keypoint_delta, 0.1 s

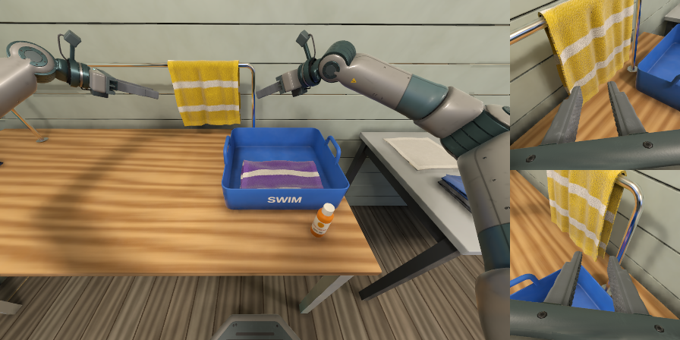R 35 207 641, -64 47 61, 69 0 72, 39. L -369 208 635, 62 47 63, 72 -1 -69, 39. Base. Head 0 42. Camera 496, 0 67 74, 100 0 0

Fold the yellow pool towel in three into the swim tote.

R502500500499499500499499500 L501499500501500500501500500 B512535501
